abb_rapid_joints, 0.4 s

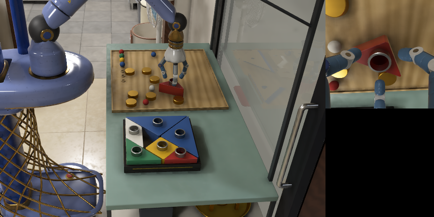R joints -18 44 -24 94 23 47 18, 565 14 917, 0 0 -100, 84 -55 0, 62, tips 0 -39 146, 33 20 146, -34 20 147. Torso joints 586. Base. Camera 311 -1436 1796, 12 81 -58, 99 -11 5
MoveAbsJ [-18.5,44.0,-23.9,93.8,22.7,46.8,18.2], vmax, fine, tool0;
g_MoveTo 61.7;
Set_thumb [0.0,-38.7,146.4];
Set_index [33.4,19.6,146.2];
Set_middle [-33.7,19.8,146.6];
Set_torso [585.8];
Set_base [0.0,0.0,0.0];

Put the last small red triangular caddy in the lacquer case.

MoveAbsJ [-18.2,44.7,-23.5,94.2,23.1,45.7,17.8], vmax, fine, tool0;
g_MoveTo 58.5;
Set_thumb [0.0,-36.7,146.4];
Set_index [31.4,18.6,146.2];
Set_middle [-31.7,17.8,146.6];
